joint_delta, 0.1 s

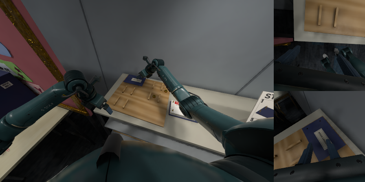R joints 50 16 -24 62 -134 67 -24, 692 -166 93, 54 40 -74, 59 -81 0, 40. L joints 56 35 -58 117 -117 100 28, 423 105 123, 16 -13 -98, -65 -76 -1, 110. Torso joints 390. Base. Camera 109 -17 521, 70 -15 -70, -21 -98 0

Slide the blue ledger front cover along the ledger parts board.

R559438492359473416492500 L501500501500501501500500 T499 B500500500
